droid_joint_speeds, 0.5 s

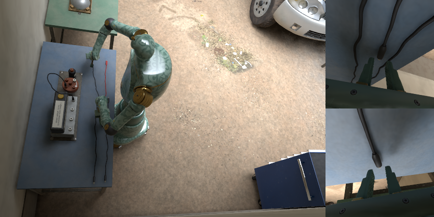R joints 69 42 -123 88 69 -85 -2, 392 -393 44, 12 -54 -83, 98 19 1, 25. L joints 42 32 -93 100 88 -132 47, 264 236 44, -11 53 -84, -98 -20 0, 25. Torso joints 468. Base. Camera 312 930 1924, -26 -40 -88, -96 5 26

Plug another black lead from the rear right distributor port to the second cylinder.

[-0.13, -0.10, 0.01, -0.21, -0.07, 0.13, -0.06, 0.80, -0.08, -0.06, 0.01, -0.20, -0.21, 0.19, -0.20, 0.80, 0.000, 0.000, 0.000, 0.000]
